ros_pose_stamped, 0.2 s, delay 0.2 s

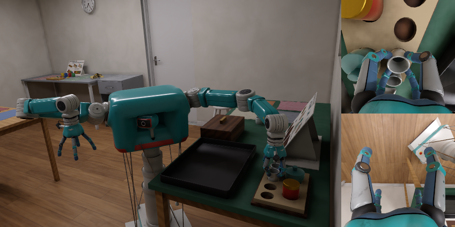R 306 -374 179, 0 0 -100, 0 100 0, 126, tips 0 -73 123, 72 0 123, 0 72 123, -72 0 123. L 613 394 61, 1 -1 -100, 19 -98 1, 38, tips 0 26 122, 26 0 123, 0 -25 122, -27 0 122. Base. Camera 1420 -227 635, -93 24 -29, 27 96 -8
right_pose: {position: {x: 0.3058, y: -0.3741, z: 0.1786}, orientation: {x: 0.000, y: -1.000, z: 0.000, w: 0.001}}
right_gripper: {position: 0.1261}
right_thumb: {thumb_x: 0.0000, thumb_y: -0.0726, thumb_z: 0.1232}
right_index: {index_x: 0.0724, index_y: 0.0000, index_z: 0.1233}
right_middle: {middle_x: 0.0000, middle_y: 0.0724, middle_z: 0.1233}
right_ring: {ring_x: -0.0724, ring_y: 0.0000, ring_z: 0.1233}
left_pose: {position: {x: 0.6134, y: 0.3939, z: 0.0606}, orientation: {x: 0.995, y: 0.097, z: 0.003, w: 0.005}}
left_gripper: {position: 0.0381}
left_thumb: {thumb_x: 0.0000, thumb_y: 0.0261, thumb_z: 0.1224}
left_index: {index_x: 0.0255, index_y: 0.0000, index_z: 0.1227}
left_middle: {middle_x: 0.0000, middle_y: -0.0254, middle_z: 0.1224}
left_ring: {ring_x: -0.0267, ring_y: 0.0000, ring_z: 0.1222}
base: {forward: 0.0000, left: 0.0000, turn_left: 0.000}

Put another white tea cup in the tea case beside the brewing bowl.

right_pose: {position: {x: 0.3056, y: -0.3741, z: 0.1787}, orientation: {x: 0.000, y: -1.000, z: 0.000, w: 0.001}}
right_thumb: {thumb_x: 0.0000, thumb_y: -0.0725, thumb_z: 0.1232}
right_index: {index_x: 0.0723, index_y: 0.0000, index_z: 0.1233}
right_ring: {ring_x: -0.0723, ring_y: 0.0000, ring_z: 0.1233}
left_pose: {position: {x: 0.6130, y: 0.3942, z: 0.0524}, orientation: {x: 0.995, y: 0.097, z: 0.003, w: 0.005}}
left_gripper: {position: 0.0235}
left_thumb: {thumb_x: 0.0000, thumb_y: 0.0133, thumb_z: 0.1172}
left_index: {index_x: 0.0058, index_y: 0.0000, index_z: 0.1136}
left_middle: {middle_x: 0.0000, middle_y: -0.0068, middle_z: 0.1142}
left_ring: {ring_x: -0.0080, ring_y: 0.0000, ring_z: 0.1140}
